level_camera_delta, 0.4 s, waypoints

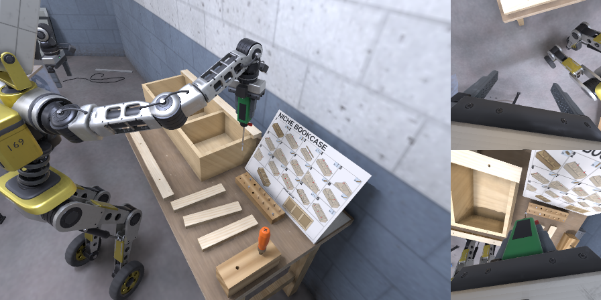R 71 476 738, 0 100 0, 87 0 -50, 42. L -758 538 1108, 0 100 0, 8 0 -100, 110. Base. Camera 810, 0 66 75, 100 -1 0

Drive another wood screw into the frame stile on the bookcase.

R492462505500500500490 L500500500500500500500 B500500500
